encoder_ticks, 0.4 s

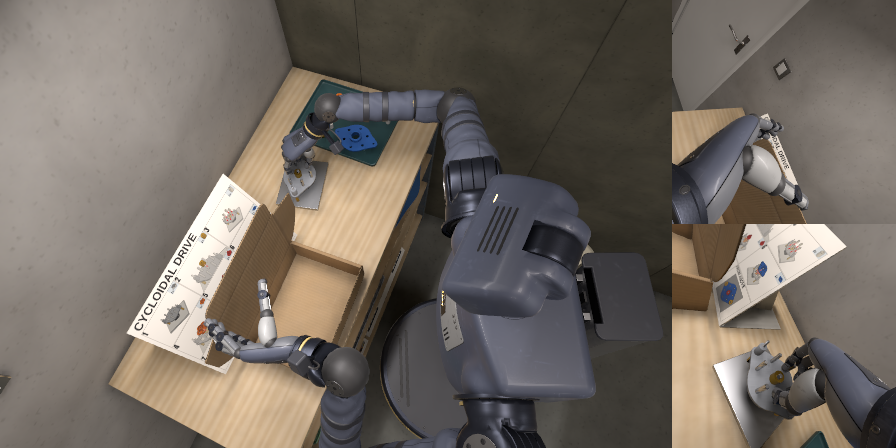R joints -11 62 12 98 80 -55 -26, 475 -473 94, 6 2 -100, 92 38 7, 16, tips 14 28 124, 15 74 126, 6 44 69, -10 41 60, -22 40 54. L joints 46 11 -35 140 8 -96 132, 492 6 448, 54 -84 -5, -80 -53 27, 96, tips 15 12 123, 21 -106 124, 4 -106 125, -13 -107 122, -28 -104 102. Torso joints 744. Base. Camera 232 179 1198, 11 -39 -91, -99 -3 -11
1924,2759,2182,3158,2953,1419,1749,16,14,28,124,15,74,126,6,44,69,-10,41,60,-22,40,54,2572,2178,1651,3637,2137,959,3554,96,15,12,123,21,-106,124,4,-106,125,-13,-107,122,-28,-104,102,744,0,0,2048

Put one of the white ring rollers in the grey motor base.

1853,2778,2334,3089,3040,1346,1651,12,14,29,125,15,66,126,6,44,75,-10,40,66,-21,39,60,2572,2177,1650,3636,2136,959,3554,96,15,12,123,21,-106,124,4,-106,125,-13,-107,122,-28,-104,102,744,0,0,2048
